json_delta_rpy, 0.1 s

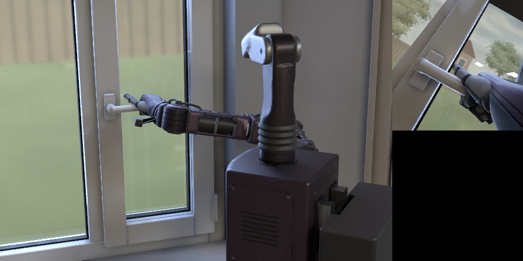R 590 -406 1385, 69 -35 -63, 42 -52 75, 0, tips 55 80 66, 18 31 53, 4 33 45, -9 31 49, -24 35 60. Camera -332 1007 1798, 45 -85 -26, -88 -47 -2

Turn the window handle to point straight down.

{"arm": {"position": {"x": 2.0, "y": 1.7, "z": -1.7}, "rotation": {"roll": 3.0, "pitch": -2.8, "yaw": -0.3}, "little": {"little_x": 0.0, "little_y": -0.9, "little_z": -0.9}}}
